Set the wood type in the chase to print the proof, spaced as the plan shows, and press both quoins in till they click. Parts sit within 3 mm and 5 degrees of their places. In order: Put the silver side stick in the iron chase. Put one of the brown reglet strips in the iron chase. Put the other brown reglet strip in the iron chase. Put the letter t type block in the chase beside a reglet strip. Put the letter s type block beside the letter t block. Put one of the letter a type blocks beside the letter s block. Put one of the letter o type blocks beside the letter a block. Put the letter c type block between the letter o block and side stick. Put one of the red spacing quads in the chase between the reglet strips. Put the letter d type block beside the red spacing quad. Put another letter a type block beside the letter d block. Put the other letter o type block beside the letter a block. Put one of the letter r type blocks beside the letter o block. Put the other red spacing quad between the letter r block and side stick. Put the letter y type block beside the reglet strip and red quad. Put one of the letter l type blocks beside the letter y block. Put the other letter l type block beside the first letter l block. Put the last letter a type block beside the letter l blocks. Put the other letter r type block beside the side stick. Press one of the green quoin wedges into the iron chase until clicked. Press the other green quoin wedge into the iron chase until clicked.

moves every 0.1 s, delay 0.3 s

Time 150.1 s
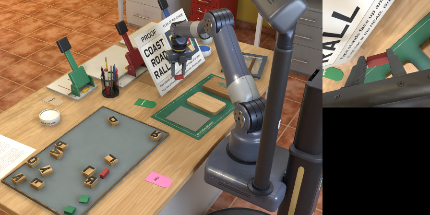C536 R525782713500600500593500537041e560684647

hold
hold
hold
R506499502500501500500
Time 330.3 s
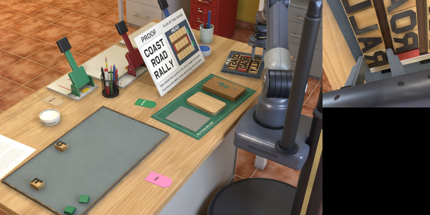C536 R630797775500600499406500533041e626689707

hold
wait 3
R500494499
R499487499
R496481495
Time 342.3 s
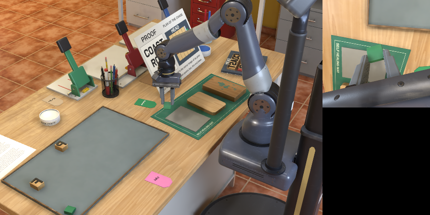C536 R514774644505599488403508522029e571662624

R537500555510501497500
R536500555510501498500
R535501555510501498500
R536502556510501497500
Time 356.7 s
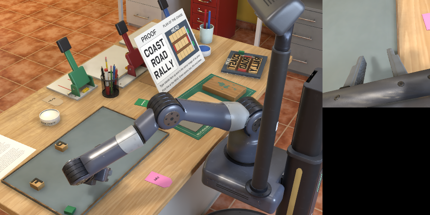C536 R448789547525564572595500468043e503715538

B500554500
B500547499
B500538499
B500528500
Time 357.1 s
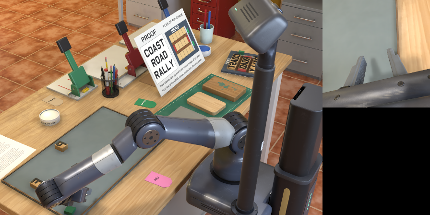C536 R433789525525564572595499467043e488715517

B500516500
hold
hold
hold
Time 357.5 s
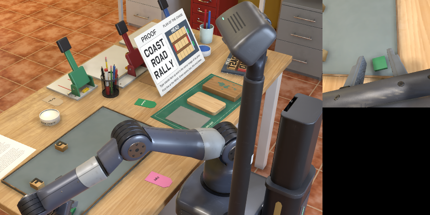C536 R426789514525564572595499467043e481714506

hold
R500504498500500500495
R500509497
R500512497501501500500
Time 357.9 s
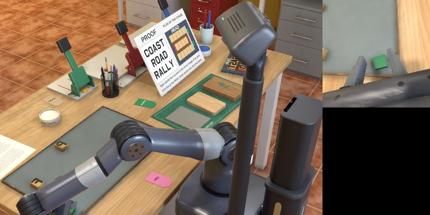C536 R426789515525565572594500467043e481715506

R501512498
R501513500
R501512501
R501509500
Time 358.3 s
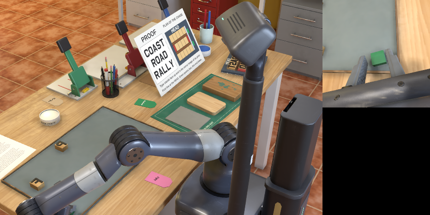C536 R426793513526564572594500466038e480719505

R501507500
hold
hold
R501499501500500501482
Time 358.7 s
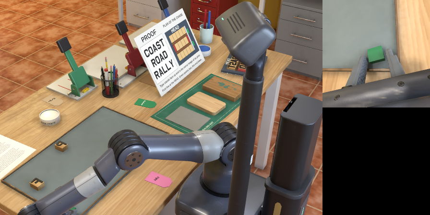C536 R426798513526564572594500466038e479722504

hold
R501499500
hold
hold
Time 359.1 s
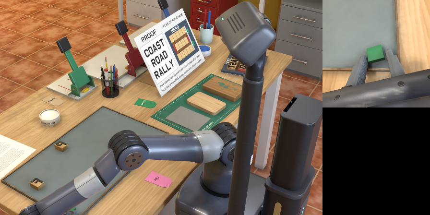C536 R426798514526564572594500466030e479722504

hold
R501492501
R501485501
R502478502499500500500
R505474506498500500500
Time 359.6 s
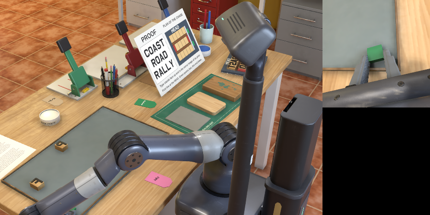C536 R426796513525564572594501466029e479721504

R514471516495500502500
R524474528492500503500
R532477539489500504500
R536484544488500504500
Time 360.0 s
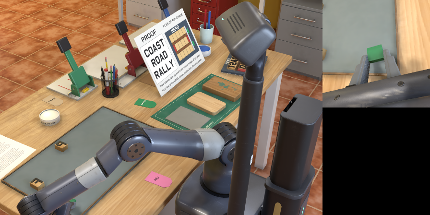C536 R428787517525567570594500467029e483709508

R539492546487500504500
R539499546487500504500
R535503542489500504500
R529505534491501503500
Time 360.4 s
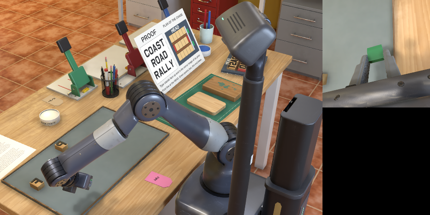C536 R443780535520580557594500467029e497683523

R521504524494500502500
R513503515496500501500
R506501507
hold
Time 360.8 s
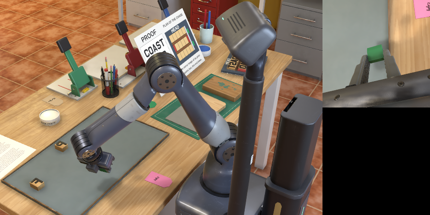C536 R455782550516588545594500467029e507672534

hold
hold
B500496500
B500489500
B500481500
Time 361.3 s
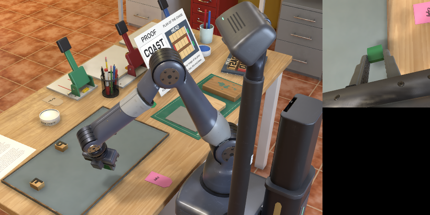C536 R457782552516589544594500466029e508671535

B500474500
B500467500
B499461500
B499455500
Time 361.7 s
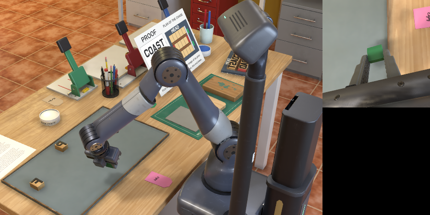C536 R460782557516589544594500466029e512671542

B499450500
B500445500
B500439500
B499435500
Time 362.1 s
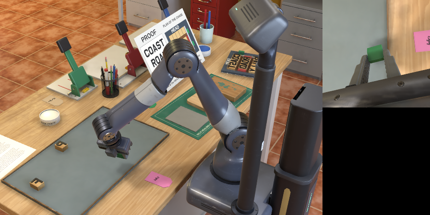C536 R472782574516589544594500466029e523671557

B499434500
B499431500
B499429500
B499429500
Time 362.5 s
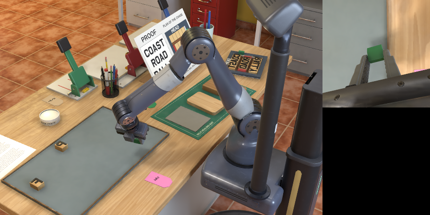C536 R485782594516589544594500466029e539671580

B500430501
B500430501
B499433500
B499435500
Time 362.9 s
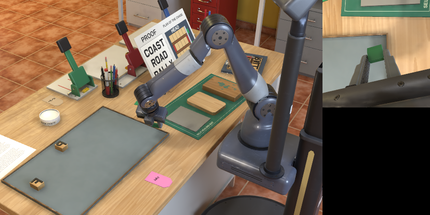C536 R503782619516589544594500467029e556671606

B499438500
B499444500
B499447500
B500453500
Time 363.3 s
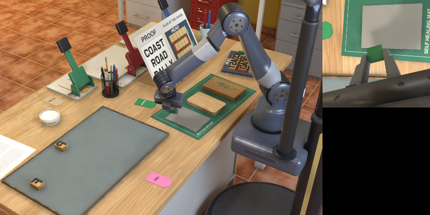C536 R519782644516589544594500467029e572671630

B500460500
B500466500
B499473500
B499479500
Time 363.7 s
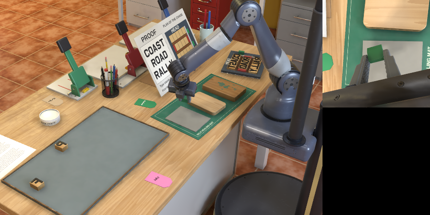C536 R532782662516589544594500467029e584671647

B500486500
hold
hold
hold
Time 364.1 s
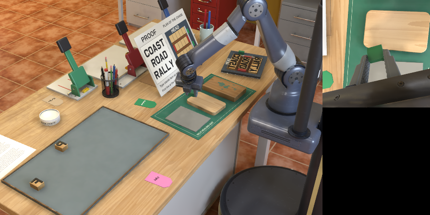C536 R539782672516589544594500467029e590671655

hold
hold
R504499505499500501500
R509498511497500501500
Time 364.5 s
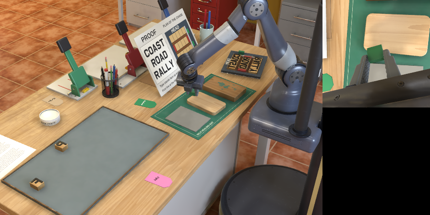C536 R538782671516589544594500467029e590671655

R516497520495500502500
R522496527493500503500
R529495535490500504500
R534495541489500504500
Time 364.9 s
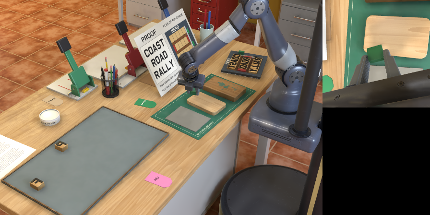C536 R541782675515590541594500467029e593668658

R536496543488500504500
R537496544488500504500
R536497544488500504500
R536498544488500504500
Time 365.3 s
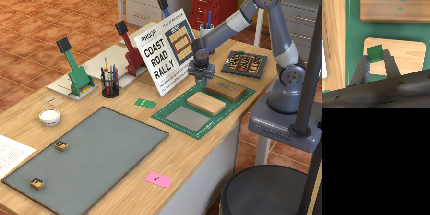C536 R554780691509596527594500467029e608662669

R537498545488500504500
R536498544489500504500
R537500545488500504500
R537501544488500504500
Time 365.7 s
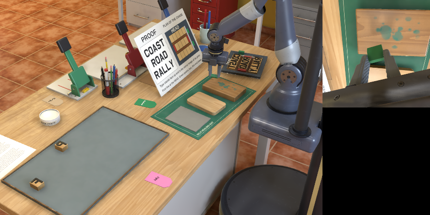C536 R569779710503600507594500466029e619659677

R536501545488500504500
R535501544488499503500
R536502544488499503500
R536503544488500504500
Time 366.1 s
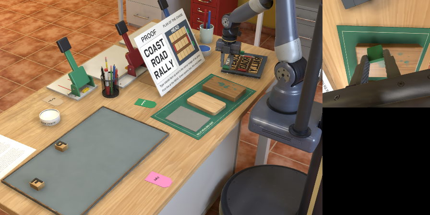C536 R587779732494599487594501466029e623661689

R535504543488500504500
R536504544488500504500
R536505544488500504500
R536505544488500504500
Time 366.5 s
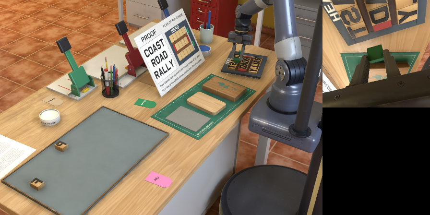C536 R600780749489595470594500466029e627669709

R535506543488500504500
R534506541489500504500
R530506536490500503500
R524505530492500503500
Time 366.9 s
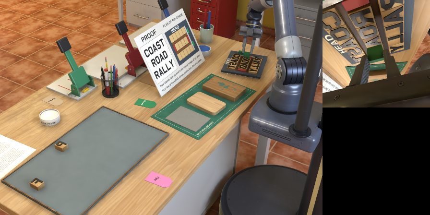C536 R616782769483587453594500466029e635685730

R515503520495500502500
R509502512497500501500
R504500505
hold
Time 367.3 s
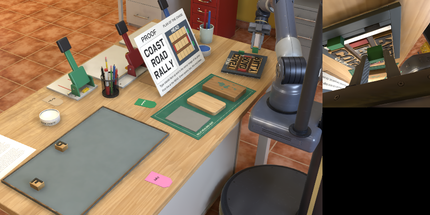C536 R628785784479578441594500466029e641703743

hold
hold
hold
hold
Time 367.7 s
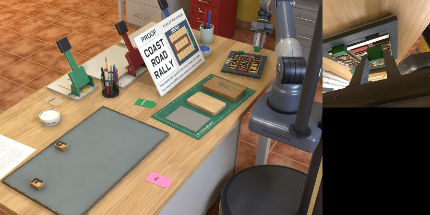C536 R630785786478577440594500466029e642705744

R498500498
hold
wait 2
R500501499497500496500
R500503499495500492500
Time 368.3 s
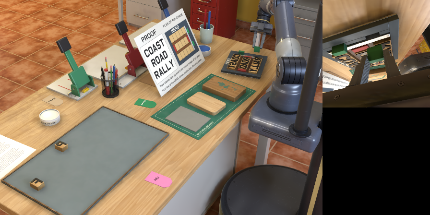C536 R629785786478577440594500466029e641705744

R500505499495500492500
R500505499496500493500
R500505499497500496500
R500506500499500498500
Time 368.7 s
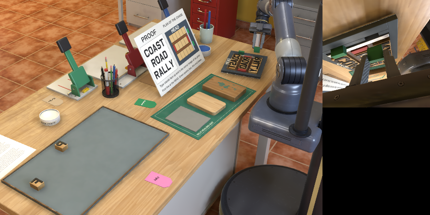C536 R629787786484575436594491466029e639709746

R500505499
R500503499500500500500
R500505499
R500508499
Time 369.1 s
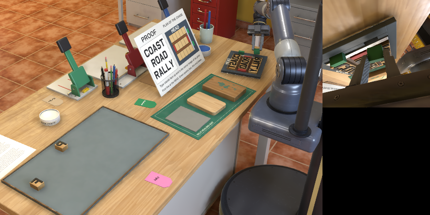C536 R629789786488574434593485466029e638712747

R499506500
R498502500
R499500500502500504500
R501501499504500509500
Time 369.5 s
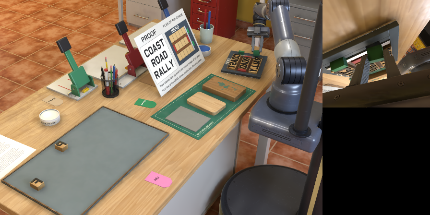C536 R629792786488574433593485466029e638714748

R501502498504500510500
R501503498503500508500
R501503498502500505500
R500503498
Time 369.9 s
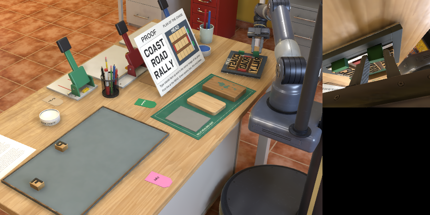C536 R629793786482575436594494466029e641712747

R500502498
hold
hold
hold
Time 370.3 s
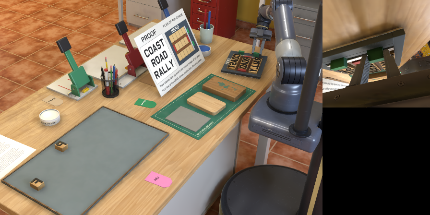C536 R629795785477575438594500466029e642711747

R500502499
R500504499
R500504499
R500506499500500500500
R500507499
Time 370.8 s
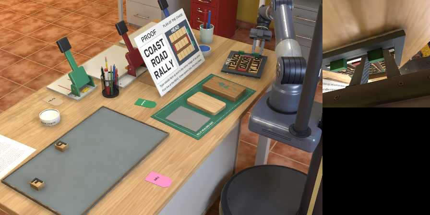C536 R629795785477575437594500466029e642712747

hold
R500507499
hold
hold
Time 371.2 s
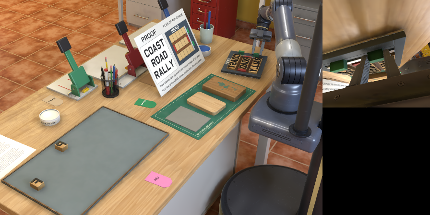C536 R629795785477574437594501466029e642713747

R500502499
R500498499
hold
hold
R500499499
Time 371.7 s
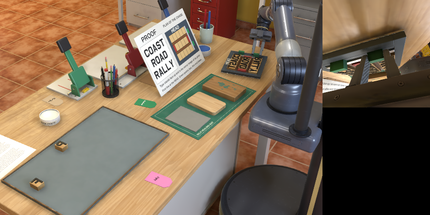C536 R629795785477574437594501466029e642712747

hold
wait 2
R500499499500500500510
R500499499500500500505
hold
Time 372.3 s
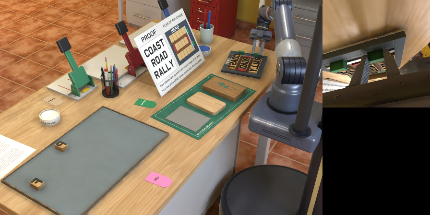C536 R629795785477575438594501466029e642712747

hold
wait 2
R500495499
R500488499
R500480499502500499500
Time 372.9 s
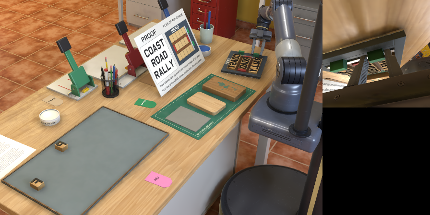C536 R629795785477575438594501466034e642712747

R500474500505500498508
R501469501511500496500
R501467502517500494508
R502471503518500493500
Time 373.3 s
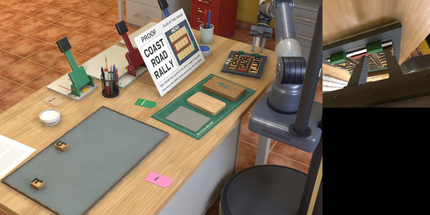C536 R629788786478577440594500466040e641705744

R502479503515500494500
R501487502510500496500
R500492501506500498500
R500497500503500499500
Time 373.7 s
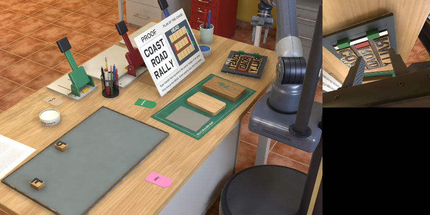C536 R630776787486591461594500466048e640688732

R500498499501500499503
R500499499
hold
hold
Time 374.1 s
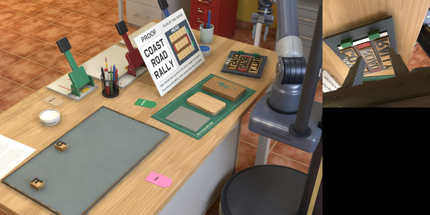C536 R630774787488593466594500466048e639685729

hold
hold
hold
hold
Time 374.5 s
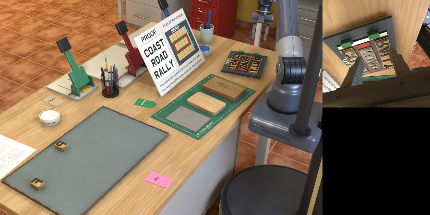C536 R630774787488593466594500466051e639685729

hold
hold
hold
hold
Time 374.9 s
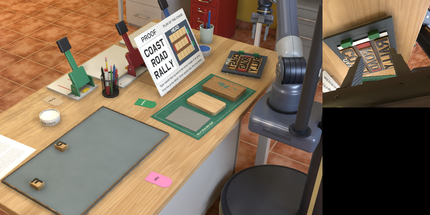C536 R630774787488593466594500466051e639685729

done
